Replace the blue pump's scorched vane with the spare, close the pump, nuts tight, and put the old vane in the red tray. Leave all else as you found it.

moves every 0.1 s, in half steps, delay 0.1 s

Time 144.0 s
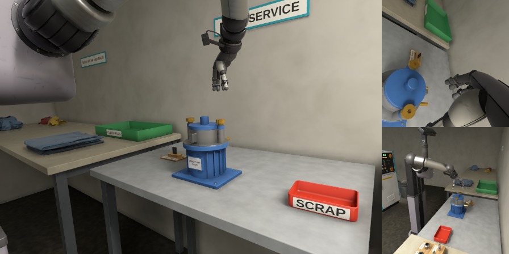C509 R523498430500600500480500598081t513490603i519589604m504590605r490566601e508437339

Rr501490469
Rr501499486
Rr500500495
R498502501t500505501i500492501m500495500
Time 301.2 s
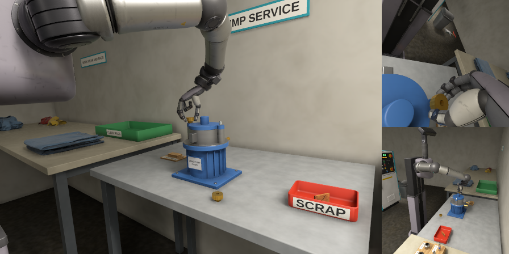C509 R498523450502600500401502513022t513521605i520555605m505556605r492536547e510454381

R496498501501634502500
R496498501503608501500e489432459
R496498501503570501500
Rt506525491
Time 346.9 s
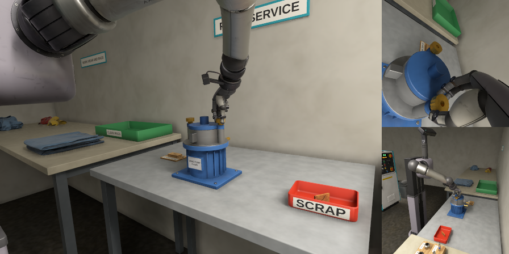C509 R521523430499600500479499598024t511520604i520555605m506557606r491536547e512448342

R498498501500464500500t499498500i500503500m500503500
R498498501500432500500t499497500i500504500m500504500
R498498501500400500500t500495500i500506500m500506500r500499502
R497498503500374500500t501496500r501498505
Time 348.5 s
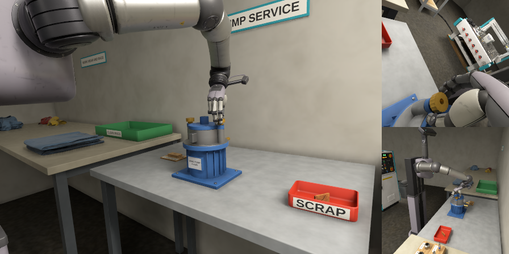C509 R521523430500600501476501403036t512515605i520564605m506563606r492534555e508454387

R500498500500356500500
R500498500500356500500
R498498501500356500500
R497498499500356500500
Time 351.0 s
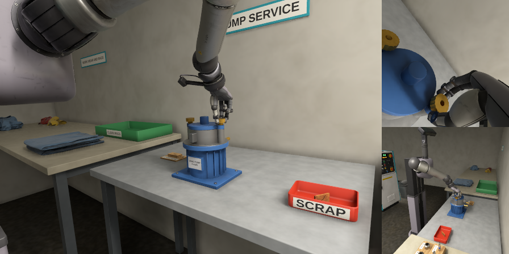C509 R522523430500600501559500581027t512518604i521557606m506558606r492534555e511444344

R497498499500534500500t502520495m499490496
R498498501497562499500r500500497
R498498501497598499500i498492497e507490571
R498498501499626498500t502517495r500500498
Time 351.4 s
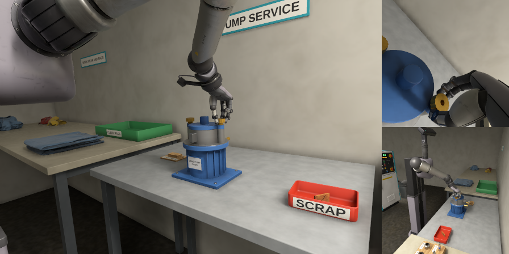C509 R522523430499600500576501565023t513521604i521556605m505556606r492534553e511444346

R498498501499646498500r500500498
R498496501501654497500t501519495m500490497r500500498
R498496501499656498500t502521494i499491498m500489496r500500498
R496496499499654498500t502524492i499490497m500488495r500501498
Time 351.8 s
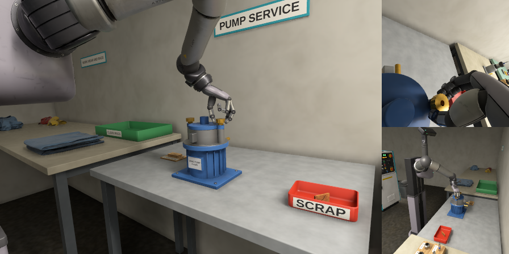C509 R522523430499600500600501500023t513521604i520556605m505556605r492534551e511442365

R496496499499654498500t503525492i498489497r500501498
R496496499499656498500r500501498
R494496502499656498500e490546560
R494496502499654498500
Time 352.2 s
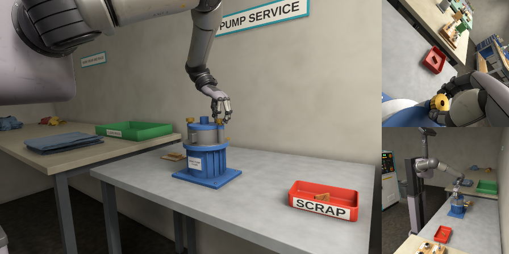C509 R522523430500600501554501416023t512521605i520556605m505556606r492535548e509445381

R494498502500654500500
R494498502500654500500m500487495r500501499
R494496502500654500500
R494496502498654501500
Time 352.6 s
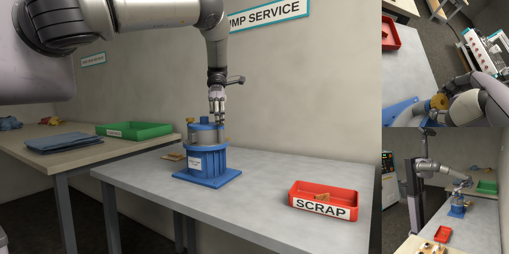C509 R522523429500600501468501405023t513522605i520557605m505556606r491536547e508453387

R496498501498656501500t501523492
R496498501500656500500t500520494i499489497m499489496
R496498501500656500500t499516495i499491497m499491496
R496498501500656500500
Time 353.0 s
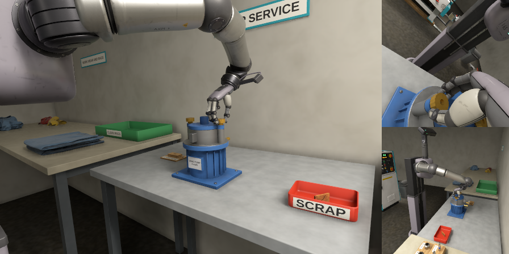C509 R522523429501600500406501465023t513521605i520557605m505556606r491536547e511457380

R496498501501656502500t499517495
R496498501501656502500m500492497
R496498501501656502500
R497498503501652502500
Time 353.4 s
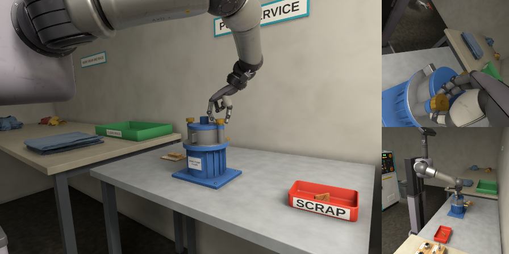C509 R522523429501600500414501551023t512521604i520556605m505556605r491536547e515455360

R497498503501634502500t502520494m500490496
R497498503503608501500t503522493i498490497m500488496
R497496503503570503500t504524492i498489497m500487495
hold
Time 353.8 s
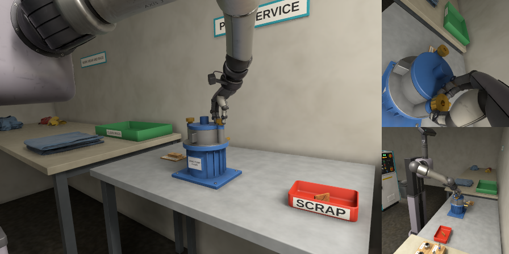C509 R522523429501600499465501594023t511521604i520556605m505556605r491536547e513450344

Rt503518495i499493498m500491497
Ri499492498m499490497
Ri499493498m499491497
Rt504518495
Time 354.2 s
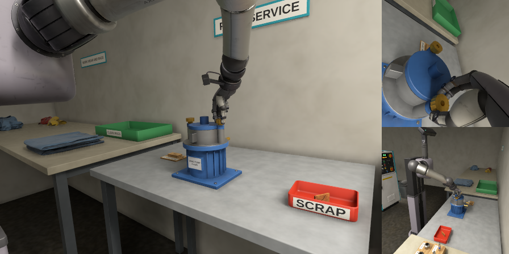C509 R521523430499600500480500598023t511521604i520556605m506556606r491536547e512448342

Rt502509498i499496499m500495498
R497498503499496498500t499500500i499500500m501500500
R496498501499484498500t499499500i500502500m501502500
R498498501499464498500t500498500i500503500m500503500
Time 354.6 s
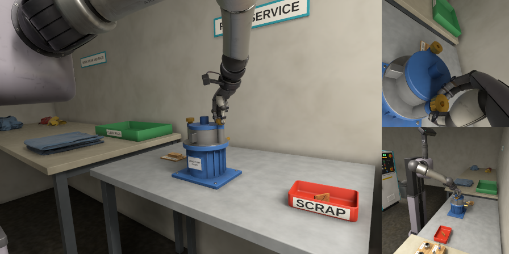C509 R521523430500600500478500598026t511519605i520556605m505557606r491536547e512448342

R500500500500432500500t500497500i500504500m500504500
R500500500500394500500t500495499i500506500m500506499r500499502
R498500501501366502500t501497499r500498505
R495498504503352501500t502499500r500498505
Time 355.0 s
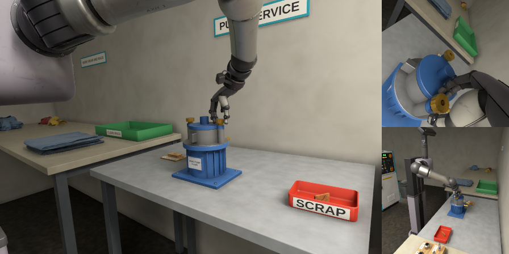C509 R522523429501600499441501581035t511515604i520562605m506562605r492535548e514452347

R495496504503346503500r500499505
R494496502503344503500r500500504
R496496501501344502500r500500503
R496498499500346500500r500500502
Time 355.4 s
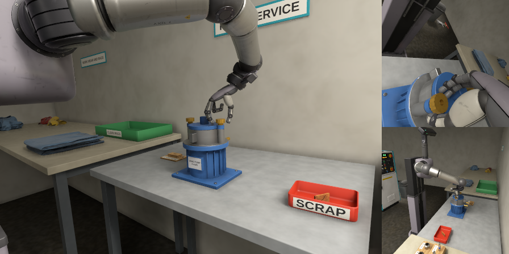C509 R522523430500600500401500517037t512515604i520563605m506564605r492534553e514456366

R496496499500346500500
R497498499497346499500
R499496498497346499500
R499496498497346499500
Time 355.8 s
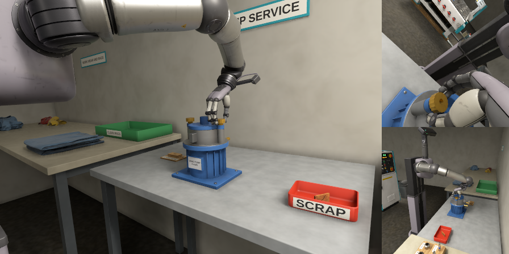C509 R521523430500600501432501427037t512515605i520563605m506564605r492534555e510457383

R499498498500346500500
R497498499500346500500
R497498499500346500500
R497498499498346501500
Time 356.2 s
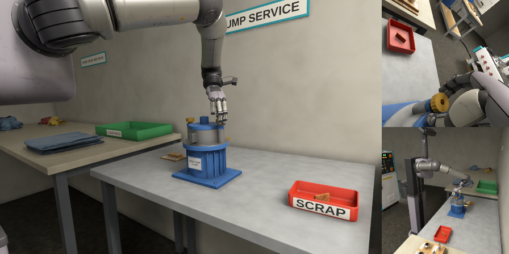C509 R522523430500600501514501401037t512515605i520563605m506564605r492534555e508451386

R498498501498346501500
R498498501500346500500
R496498501500346500500e517474406
R496498499500346500500
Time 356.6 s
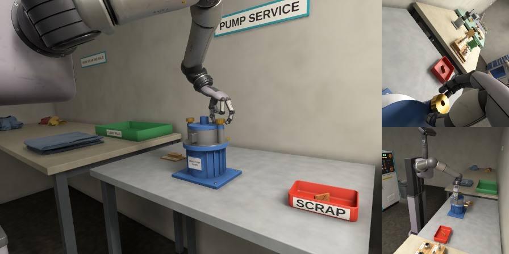C509 R522523430499600500586501448037t512515605i520563605m506564605r492534555e509444378

R496500499500346500500
R496500499500346500500
R494498502500358500500
R494498502502378499500e498520398
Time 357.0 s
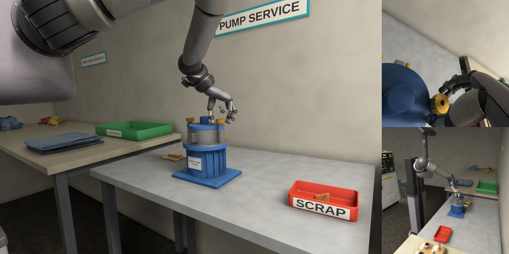C509 R522524430499600500597501523037t512515605i520563605m506564605r492534555e512442359

R496498501501412497500
R496498501501448497500
hold
R499498503
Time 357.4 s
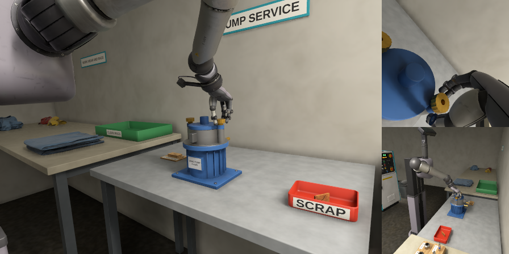C509 R521523430500600500568500573037t512515605i520563605m506564605r492534555e512445346

hold
hold
R498498501500502500500t500505500i500496500m500496500
R498498501500504500500m500495500
Rt500505500i500496500
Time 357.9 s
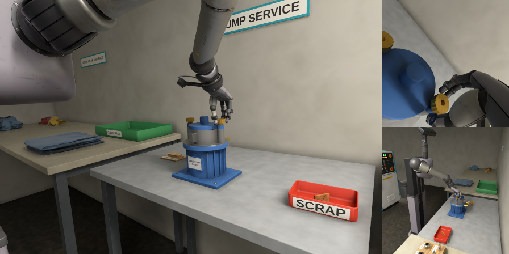C509 R522523430500600500567500574035t512516605i520563605m506563605r492534555e512445345

R498498501500504500500t500505500i500496500m500495500
Rt500499500i500496500m500495500
R498498501500504500500t500499500i500496500m500495500
R498498501500506500500t501507498i499498499m500498499
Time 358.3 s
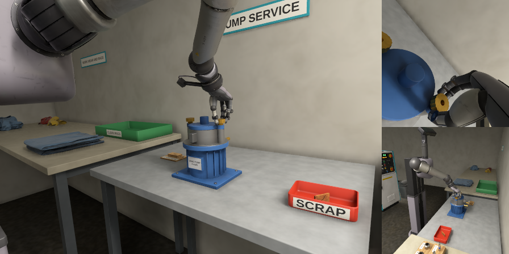C509 R522523430500600500568500573026t512519605i520558605m506558605r492534555e512445345

R496498499500512500500t502522494i499493498m499493497r500500498
R496498499500534500500t504532488i498488496m499488494
R498498501500562500500t504533486i498485495m499485493r500500497
R499498503500598500500i498484495m499484493
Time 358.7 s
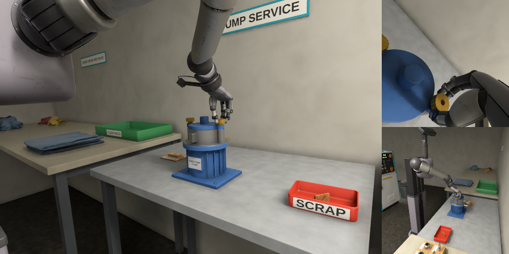C509 R521523429500600500574500568023t512522604i520557605m505557605r492534554e512444347

R501498502499626498500r500500498e500490609
R501498502499642498500r500500498
R500498500499650498500r500500498
R498498501499652498500
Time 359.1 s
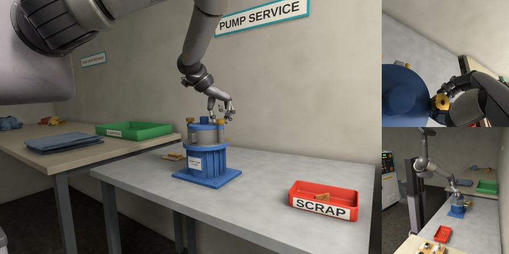C509 R521523430499600500598501521022t512522604i520556605m504556605r492534552e512442362

R498498501499654498500t504532486r500501498
R496496499499654498500
R496496499500654500500
R496496499500654500500r500501498
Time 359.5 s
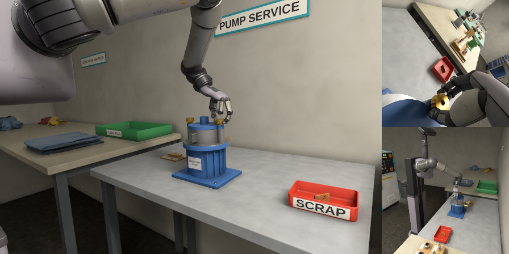C509 R522523430500600501572501430021t512522604i520556605m504556605r492535549e509445379

R496496499498654501500
R494496500498652501500
R494498500500652500500
R494498500500652500500
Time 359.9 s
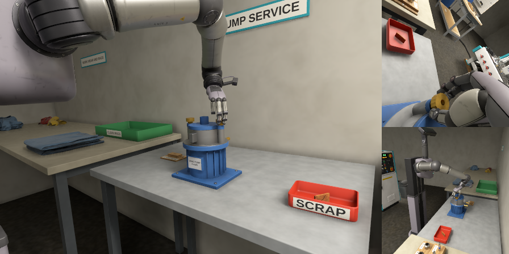C509 R522523430500600501502501400021t512522604i521556605m504556605r492536547e508452387

R494496500500652500500
R494496502498654501500
R494498502500654500500
R494498502500654500500
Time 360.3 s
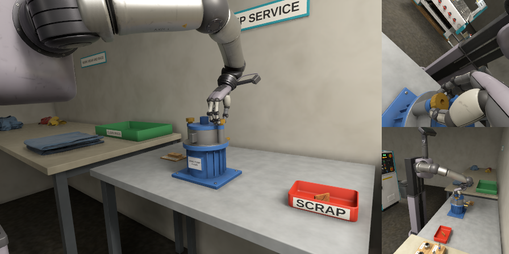C509 R522524429500600501425501434021t513522604i521556605m504556605r492536547e510457382

R494498502500652500500
R494498502501642502500e515494379
R494498502501628502500t502532486i497484494m501486494r500501500
R494498502501608502500
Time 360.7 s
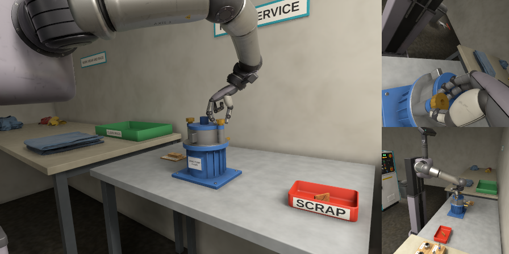C509 R522524429501600500401501516021t513522604i521556605m504556605r492536547e514456364

R494498502501590502500
R495498504500570500500
R495498504502554499500
R495498504502534499500
